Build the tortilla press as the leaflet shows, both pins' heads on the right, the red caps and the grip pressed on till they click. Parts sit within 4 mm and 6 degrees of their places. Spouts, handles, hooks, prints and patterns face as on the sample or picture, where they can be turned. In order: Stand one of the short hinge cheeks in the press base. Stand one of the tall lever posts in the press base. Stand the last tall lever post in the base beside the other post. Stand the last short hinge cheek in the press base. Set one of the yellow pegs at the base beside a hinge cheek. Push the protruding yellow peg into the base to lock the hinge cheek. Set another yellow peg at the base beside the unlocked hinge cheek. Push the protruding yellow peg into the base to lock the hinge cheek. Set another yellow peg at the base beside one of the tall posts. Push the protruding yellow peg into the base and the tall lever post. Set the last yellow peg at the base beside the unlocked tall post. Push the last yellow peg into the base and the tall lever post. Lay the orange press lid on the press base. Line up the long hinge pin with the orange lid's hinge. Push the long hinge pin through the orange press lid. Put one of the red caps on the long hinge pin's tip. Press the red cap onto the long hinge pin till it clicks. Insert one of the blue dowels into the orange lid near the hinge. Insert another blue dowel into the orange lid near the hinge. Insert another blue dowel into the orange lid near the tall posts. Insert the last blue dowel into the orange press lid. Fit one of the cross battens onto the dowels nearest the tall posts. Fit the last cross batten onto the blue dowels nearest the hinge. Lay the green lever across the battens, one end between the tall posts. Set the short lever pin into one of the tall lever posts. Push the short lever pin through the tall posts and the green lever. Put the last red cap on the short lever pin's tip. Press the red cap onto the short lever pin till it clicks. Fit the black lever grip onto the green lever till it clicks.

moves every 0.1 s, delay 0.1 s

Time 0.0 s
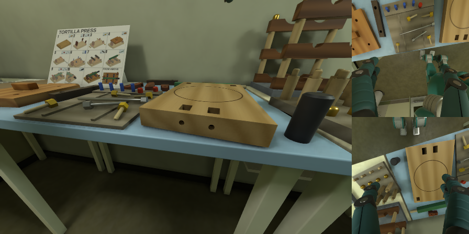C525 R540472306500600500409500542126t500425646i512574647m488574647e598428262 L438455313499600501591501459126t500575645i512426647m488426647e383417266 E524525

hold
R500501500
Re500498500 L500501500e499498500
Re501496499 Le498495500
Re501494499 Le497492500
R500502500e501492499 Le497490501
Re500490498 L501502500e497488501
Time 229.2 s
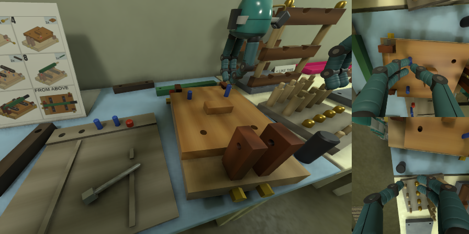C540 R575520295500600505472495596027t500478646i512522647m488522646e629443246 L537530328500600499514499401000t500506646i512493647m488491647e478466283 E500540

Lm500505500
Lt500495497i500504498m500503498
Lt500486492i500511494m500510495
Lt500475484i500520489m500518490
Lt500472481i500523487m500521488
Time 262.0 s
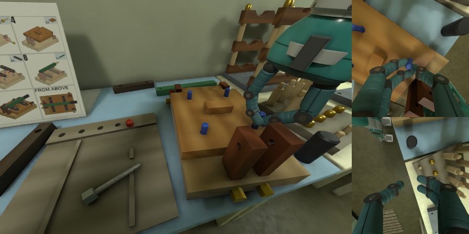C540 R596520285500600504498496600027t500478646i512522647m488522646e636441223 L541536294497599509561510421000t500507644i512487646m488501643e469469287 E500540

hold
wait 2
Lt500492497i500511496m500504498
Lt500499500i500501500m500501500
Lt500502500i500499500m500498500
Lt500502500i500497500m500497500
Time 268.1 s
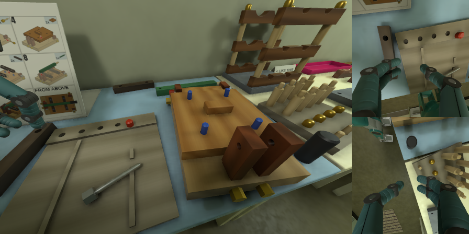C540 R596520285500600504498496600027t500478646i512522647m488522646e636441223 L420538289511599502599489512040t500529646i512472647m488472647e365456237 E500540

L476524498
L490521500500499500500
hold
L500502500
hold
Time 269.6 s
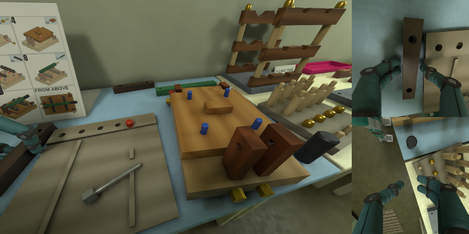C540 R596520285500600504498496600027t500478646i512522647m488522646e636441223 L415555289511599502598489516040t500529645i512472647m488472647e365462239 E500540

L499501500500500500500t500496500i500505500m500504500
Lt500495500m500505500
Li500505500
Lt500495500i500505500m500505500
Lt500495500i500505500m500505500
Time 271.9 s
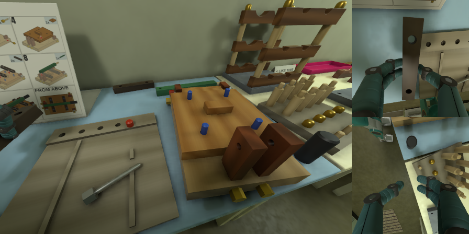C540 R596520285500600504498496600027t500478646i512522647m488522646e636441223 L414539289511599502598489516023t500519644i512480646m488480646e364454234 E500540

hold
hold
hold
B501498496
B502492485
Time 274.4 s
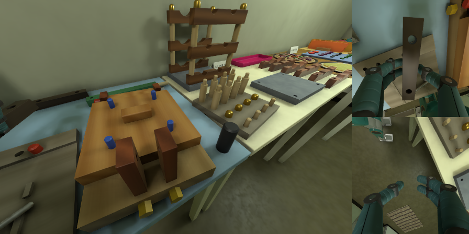C540 R596520285500600504498496600027t500478646i512522647m488522646e636441223 L419535286511599502599489512023t500519644i512480646m488480646e364453234 E500540

L548485489500523502500
L555485495500531502500
L556486499500536501500
L556488502499538500500e532514555
L556488504499539500500e540511555
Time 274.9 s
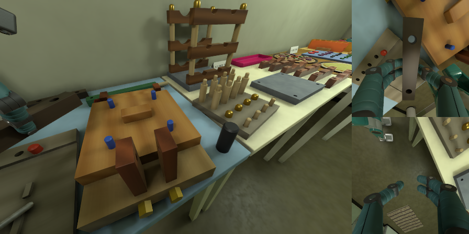C540 R596520285500600504498496600027t500478646i512522647m488522646e636441223 L448528283508600496589491456023t500519644i512480646m488480646e375461257 E500540

L557489506499539499500e546510552
L557491509499537499500
L556496511499532499500
L553500511499527498500
L537511508500517498500
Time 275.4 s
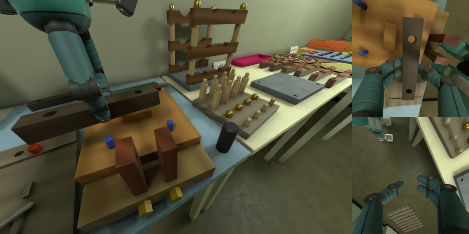C540 R596520285500600504498496600027t500478646i512522647m488522646e636441223 L481525289505599489541488410023t500519644i512480646m488480646e403466282 E500540

L519518504500507499500
L506514501
Lt500460475i500539478
L500500500
hold
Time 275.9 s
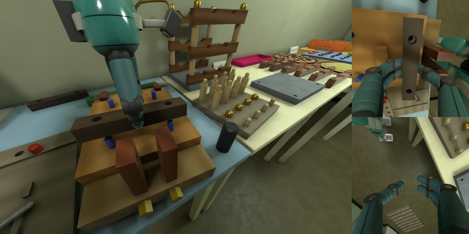C540 R596520285500600504498496600027t500478646i512522647m488522646e636441223 L484530289505599488538488409023t500519644i512480646m488480646e408470284 E500540

L500500500501500500500
L501503500504500501500
L502506499507499503500
L502508498
L501508499
L500509500500499500500
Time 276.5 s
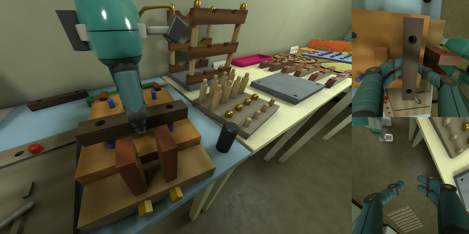C540 R596520285500600504498496600027t500478646i512522647m488522646e636441223 L484533289502600495539495408023t500519644i512480646m488480646e409471285 E500540

L500508500
L500509500
L500513500500501500500
L500514500
L500511500
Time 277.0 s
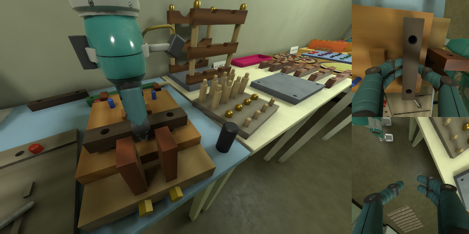C540 R596520285500600504498496600027t500478646i512522647m488522646e636441223 L484538289502600495539495408023t500519644i512480646m488480646e409474284 E500540

L500510500
L500510500
L500510500
Lt500458472i500537481m500536482
hold
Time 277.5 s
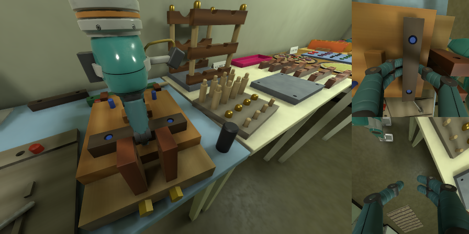C540 R596520285500600504498496600027t500478646i512522647m488522646e636441224 L484540289502600496539496408023t500520644i512480646m488480646e410475284 E500540

hold
L500505500t500466481i500529487m500528488
L500502500t500488495i500511497m500510497
L500501500t500501500i500499500m500499500
L500500500t500502500i500498500m500498500
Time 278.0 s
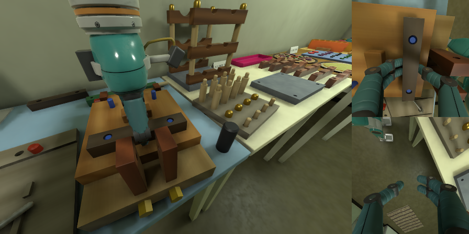C540 R596520285500600504498496600027t500478646i512522647m488522646e636441224 L484539289502600496539495408025t500521644i512479646m488479646e410475284 E500540

L500494500t500503500i500497500m500497500
L499486502t500503500i500497500m500497500
L493474506500496501500t500507501i500494500m500494500
L483468511500490501500t500508501m500495500
L468476519501477502500t500505501e474479488
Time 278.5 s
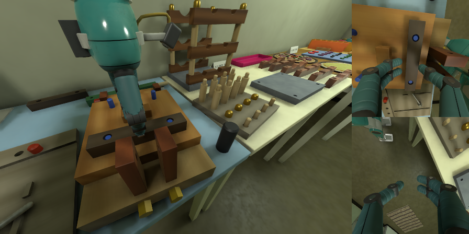C540 R596520285500600504498496600027t500478646i512522647m488522646e636441223 L480529292501600496546496411039t500528645i512473647m488473646e406469284 E500540

L457489525502464503500e468484483
L455497527503458503500
L458500525503457503500
L462500523504457502500
L464500522504457502500
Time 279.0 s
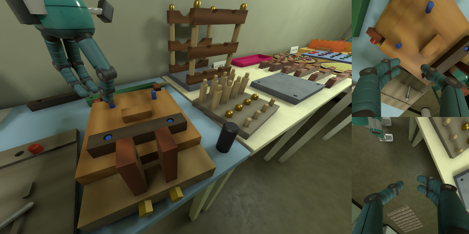C540 R596520285500600504498496600027t500478646i512522647m488522646e636441223 L456526306498600502597503475042t500530645i512471647m488471646e391463274 E500540

L465501520504457501500
L466501520505457501500
L468501520506457500500
L468500519506457500500
L468500519506457499500
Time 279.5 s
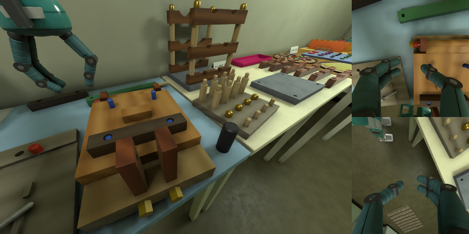C540 R596520285500600504498496600027t500478646i512522647m488522646e636441223 L439526316494600507589502546042t500530645i512471647m488471646e383462267 E500540

L468501519506457499500e491496491
L467502519506457498500
L467502520507457498500
L466504521507457497500
L465507522508458496500
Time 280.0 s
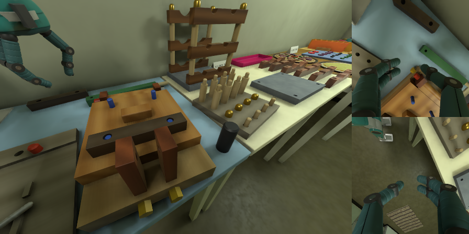C540 R596520285500600504498496600027t500478646i512522647m488522646e636441223 L420527327490599513526490596042t500530645i512471647m488471646e379462263 E500540

L463511522508458496500
L461515523508458496500
L459522525509459495500
L461528525508463495500
L472531518505476497500
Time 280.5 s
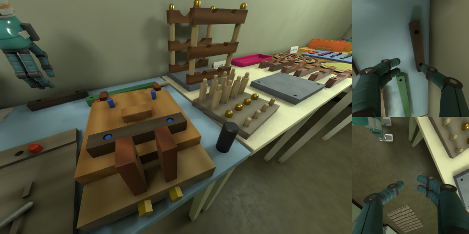C540 R596520285500600504498496600027t500478646i512522647m488522646e636441223 L399537340486597518452477585042t500530645i512471647m488471646e378468262 E500540

L485529511503489499500
L494519505502496500500
hold
hold
hold
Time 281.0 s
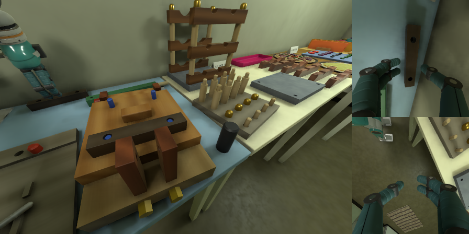C540 R596520285500600504498496600027t500478646i512522647m488522646e636441223 L394545343485597520443475578042t500530645i512471647m488471646e379473263 E500540

L499508503499501500500
L498515506498501499500
L498516505
L499513502
L499513500
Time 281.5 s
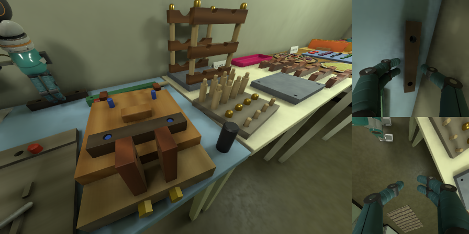C540 R596520285500600504498496600027t500478646i512522647m488522646e636441223 L393552344486597518443478579042t500530645i512471647m488471646e382476265 E500540

L500512501
L500507501
L500502500499500500500
hold
hold
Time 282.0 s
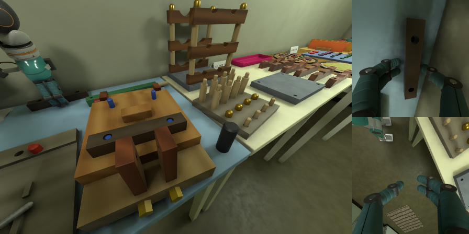C540 R596520285500600504498496600027t500478646i512522647m488522646e636441223 L393555344486598517443478579042t500530645i512472646m488472646e383478265 E500540

Lt500496500i500503500m500503500
Li500504500m500504500
Lt500496500i500504500
Lt500496500i500504500m500504500
L500500500t500496500i500504500m500504500
Lt500496500i500504500
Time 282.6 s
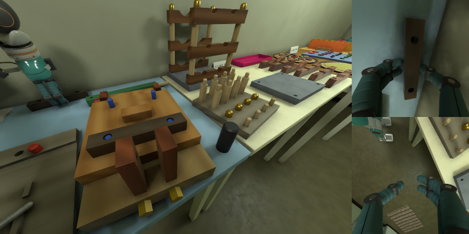C540 R596520285500600504498496600027t500478646i512522647m488522646e636441223 L393555344486598517443478579031t500525645i512477646m488477646e383478265 E500540

Lt500496500i500504500m500504500
Lt500501500i500499500m500504500
Lt500492497i500506498m500505498
Lt500473488i500520492m500519493
Lt500458475i500532485m500531485
Lt500457471i500536482m500535482
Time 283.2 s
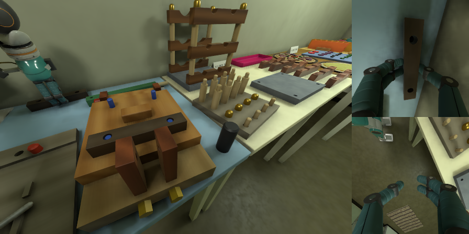C540 R596520285500600504498496600027t500478646i512522647m488522646e636441223 L393555344486598517443478579024t500520644i512479646m488479646e383478265 E500540

Lt500458472i500537481
Lt500460473m500536481
Lt500460474
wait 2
L501490498
L504479495
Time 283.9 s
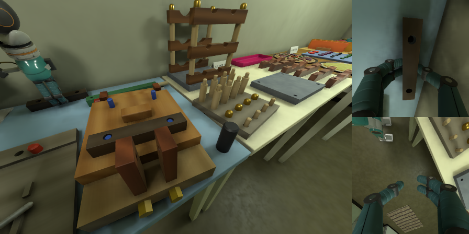C540 R596520285500600504498496600027t500478646i512522647m488522646e636441223 L393555344486598517443478579023t500519643i512479646m488479646e382477265 E500540

L513466491500501500500e492478494
L523459486499502500500
L531454486499503499500
L536457487498504499500
L542461488498505499500
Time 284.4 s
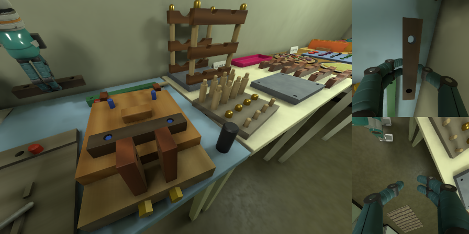C540 R596520285500600504498496600027t500478646i512522647m488522646e636441224 L405534338487598517446479581023t500519643i512479646m488479646e379466263 E500540

L548469486497505499500
L553480485497505499500
L556489484498505499500
L557495484498505498500
L557498484498506498500
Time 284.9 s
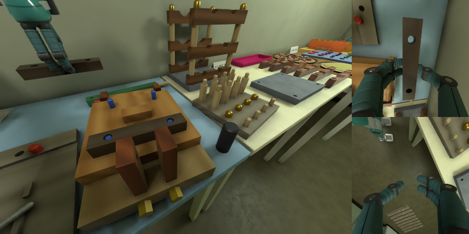C540 R596520285500600504498496600027t500478646i512522647m488522646e636441223 L433522330491598514453483587023t500519643i512479646m488479646e387464271 E500540

L556500483498505499500
L557501483498505499500e529502522
L556503484498504499500
L552506485498503499500
L536515490499502499500
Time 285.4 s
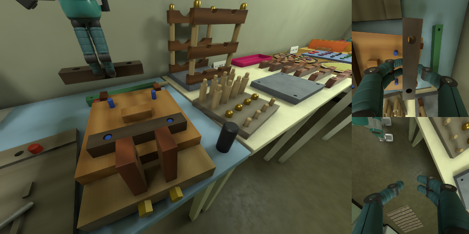C540 R596520285500600504498496600027t500478646i512522647m488522646e636441223 L464523322494599512461487591023t500519643i512479646m488479646e403466282 E500540

L518522495t500461475
L506516498
hold
hold
hold
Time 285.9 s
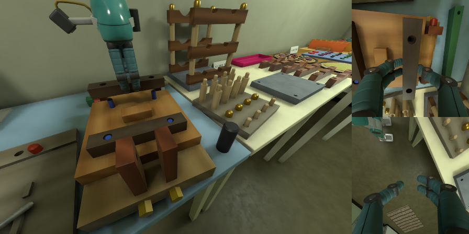C540 R596520285500600504498496600027t500478646i512522647m488522646e636441223 L471529320494599511462487592023t500519643i512479646m488479646e407470284 E500540

L499504500499500499500
L499509501
L499510501
L500508500
L501507500
